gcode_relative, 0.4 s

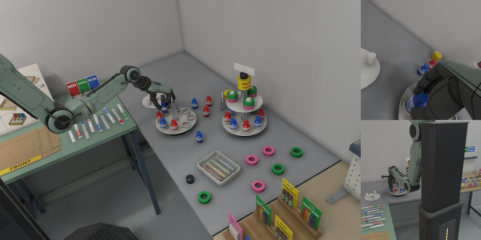R 673 -15 91, -1 0 -100, 96 -30 -1, 23, tips 20 33 149, 31 76 150, 8 74 150, -13 51 67. Base. Camera 42 -989 893, 46 63 -62, 73 -67 -14

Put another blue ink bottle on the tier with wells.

G91 G1 X1.5 Y-1.6 Z-0.8 A0.0 B0.0 C0.0 S8.2
